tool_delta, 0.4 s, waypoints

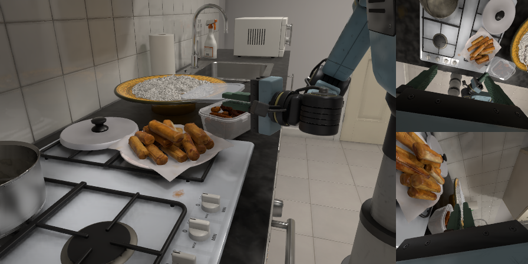R 68 188 644, -73 6 68, -6 -100 3, 7. L -77 -72 494, 0 100 0, 29 0 96, 110. Camera 322, 0 38 92, 100 1 0

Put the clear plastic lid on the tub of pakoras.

R439481500495466502493 L500500500
